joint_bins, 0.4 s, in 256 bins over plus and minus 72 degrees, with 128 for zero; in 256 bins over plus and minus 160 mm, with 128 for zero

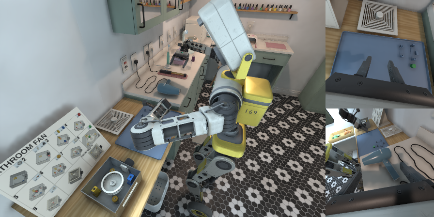R joints 71 72 -68 50 -43 101 -98, 442 -464 240, 14 81 -57, 98 -17 0, 110. L joints 82 37 -107 121 -145 73 91, 452 96 107, 60 -7 -80, -12 -99 0, 47. Torso joints 458. Base. Camera 101 685 773, 29 -71 -64, -93 -38 0

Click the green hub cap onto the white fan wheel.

128 128 128 128 128 128 128 255 123 98 128 113 115 135 137 108 128 128 128 128
